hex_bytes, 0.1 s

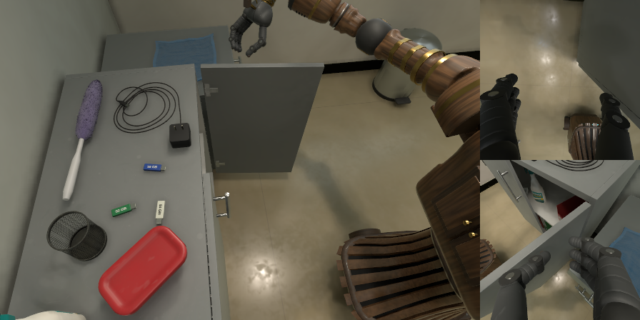R 10 637 796, -44 69 -57, -80 0 61, 30, tips 0 -25 145, 23 23 147, 0 23 147, -23 23 147. L -71 845 -197, 0 100 0, -9 0 100, 126, tips 0 76 145, 23 -74 147, 0 -74 147, -23 -74 147. Camera 1006, 0 86 51, 100 0 0

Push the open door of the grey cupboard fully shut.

7577C9892800800800C28800800800800800800800800800800800800800800800800800800000800800800800800800800800800800800800
